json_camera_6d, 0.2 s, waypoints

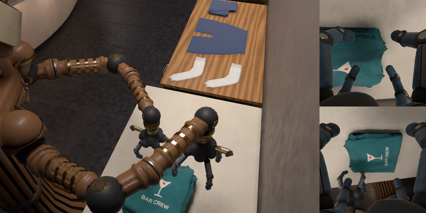R 155 247 1130, -2 73 68, -93 23 -27, 179, tips 0 -99 179, 100 0 179, 0 99 179, -99 0 179. L -36 238 1411, 1 70 72, -35 -67 65, 110, tips 0 65 179, 64 0 179, 0 -64 179, -64 0 179. Base. Camera 2131, 0 -70 -72
{"right": {"position": [0.155, 0.247, 1.130], "rotation": [0.354, 0.643, -0.679, -0.935, 0.227, -0.273], "gripper": 0.179, "thumb": [0.000, -0.099, 0.179], "index": [0.100, 0.000, 0.179], "middle": [0.000, 0.099, 0.179], "ring": [-0.099, 0.000, 0.179]}, "left": {"position": [-0.036, 0.238, 1.411], "rotation": [-0.938, 0.253, -0.238, -0.348, -0.673, 0.653], "gripper": 0.110, "thumb": [0.000, 0.065, 0.179], "index": [0.064, 0.000, 0.179], "middle": [0.000, -0.064, 0.179], "ring": [-0.064, 0.000, 0.179]}, "base": [0.000, 0.000, 0.000]}

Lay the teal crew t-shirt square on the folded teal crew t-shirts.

{"right": {"position": [0.155, 0.247, 1.130], "rotation": [0.354, 0.644, -0.678, -0.935, 0.227, -0.272], "gripper": 0.179, "thumb": [0.000, -0.099, 0.179], "index": [0.100, 0.000, 0.179], "middle": [0.000, 0.100, 0.179], "ring": [-0.100, 0.000, 0.179]}, "left": {"position": [-0.042, 0.225, 1.391], "rotation": [-0.938, 0.252, -0.240, -0.348, -0.674, 0.652], "gripper": 0.120, "thumb": [0.000, 0.070, 0.179], "index": [0.070, 0.000, 0.178], "middle": [0.000, -0.070, 0.179], "ring": [-0.070, 0.000, 0.179]}, "base": [0.000, 0.000, 0.000]}
